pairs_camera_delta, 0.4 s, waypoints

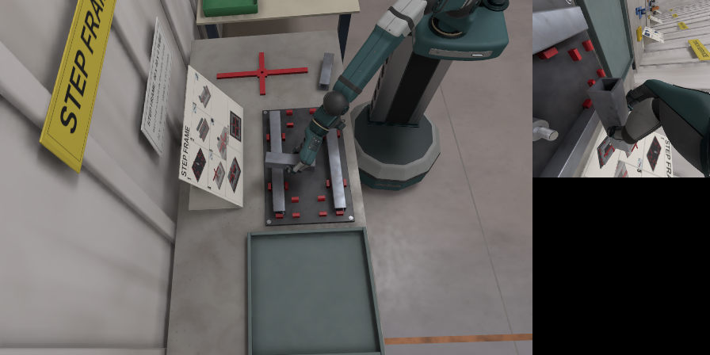R 84 -53 1183, -56 27 79, -15 90 -41, 34, tips 15 22 124, 21 71 125, 4 72 125. Base. Camera 2040, -7 -42 -90

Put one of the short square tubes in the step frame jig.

position x=+52 y=+106 z=-56 rotation rx=-1.0 ry=-4.0 rz=-7.8 grip=-15 thumb thumb_x=+1 thumb_y=+28 thumb_z=-9 index index_x=-1 index_y=-18 index_z=-5 middle middle_x=+0 middle_y=-11 middle_z=-3
